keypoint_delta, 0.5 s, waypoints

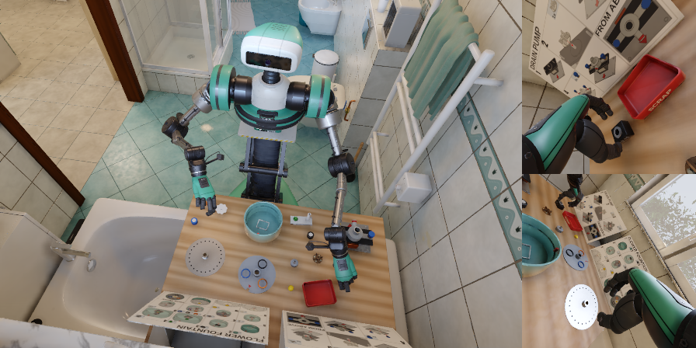R -183 1014 572, -13 94 -31, 52 -21 -83, 38, tips 15 20 124, 24 73 125, 6 73 125, -10 40 66, -21 39 60. L 359 1159 347, 34 94 3, -7 -1 100, 52, tips 15 -13 124, 23 -80 125, 6 -80 125, -10 -40 66, -22 -39 60. Base. Camera 1220, 3 81 59, 100 -3 0

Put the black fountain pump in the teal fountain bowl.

R500500500502499496498501504t500500500i500499500m500500500r500500500l499500500 L515536501500500498498499497t500500500i500499500m500500501l500500500
